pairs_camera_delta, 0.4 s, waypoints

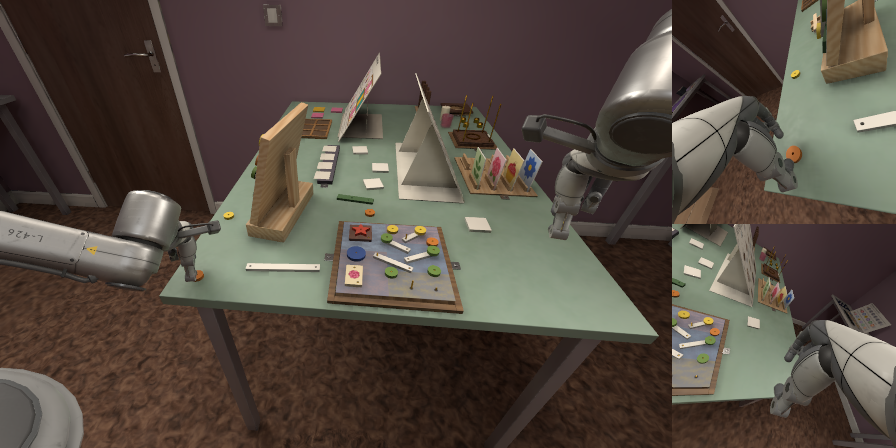R 322 -2 470, 0 80 61, 55 -51 66, 24, tips 15 23 122, 17 79 124, 6 47 80, -11 43 71. L -309 92 691, 0 80 60, 38 56 -74, 22, tips 15 -24 122, 17 -78 124, 6 -47 80, -11 -44 71. Base. Head 23 37. Camera 526, 0 -79 -61

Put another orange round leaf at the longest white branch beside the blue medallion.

R: position x=+0 y=+0 z=-1 grip=-1 thumb thumb_x=+0 thumb_y=+1 thumb_z=+0 index index_x=+0 index_y=-1 index_z=+0 middle middle_x=+0 middle_y=+0 middle_z=-1 ring ring_x=-1 ring_y=+0 ring_z=-1 | L: position x=+1 y=+26 z=+20 rotation rx=+0.0 ry=+0.3 rz=+0.3 grip=-1 thumb thumb_x=+0 thumb_y=+0 thumb_z=+0 index index_x=+0 index_y=+0 index_z=+0 middle middle_x=+0 middle_y=+0 middle_z=+0 ring ring_x=+0 ring_y=+0 ring_z=+0 | base forward=+0 left=+0 turn_left=+0.0 | head pan=-0.1 tilt=+0.0
